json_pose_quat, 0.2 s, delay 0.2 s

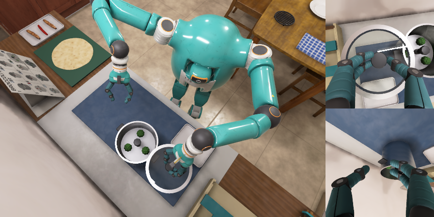R 433 -323 261, 54 8 -84, -35 93 -13, 46, tips 0 -32 145, 12 31 147, -12 31 147. L 642 2 258, 39 -28 -88, -55 -83 2, 28, tips 0 23 145, 12 -21 146, -12 -22 147. Base. Camera 731 -32 1028, -39 -10 -92, -33 94 4
{"right": {"position": [0.433, -0.323, 0.261], "rotation": [0.281, -0.188, 0.941, -0.015], "gripper": 0.046, "thumb": [0.000, -0.032, 0.145], "index": [0.012, 0.031, 0.147], "middle": [-0.012, 0.031, 0.147]}, "left": {"position": [0.642, 0.002, 0.258], "rotation": [0.078, 0.928, -0.278, 0.234], "gripper": 0.028, "thumb": [0.000, 0.023, 0.145], "index": [0.012, -0.021, 0.146], "middle": [-0.012, -0.022, 0.147]}, "base": [0.000, 0.000, 0.000]}

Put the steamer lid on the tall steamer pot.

{"right": {"position": [0.413, -0.342, 0.261], "rotation": [0.312, -0.207, 0.927, -0.022], "index": [0.012, 0.032, 0.147], "middle": [-0.012, 0.031, 0.146]}, "left": {"position": [0.603, -0.102, 0.263], "rotation": [0.086, 0.922, -0.296, 0.235], "gripper": 0.013, "thumb": [0.000, 0.007, 0.139], "index": [0.012, -0.010, 0.142], "middle": [-0.012, -0.009, 0.143]}}
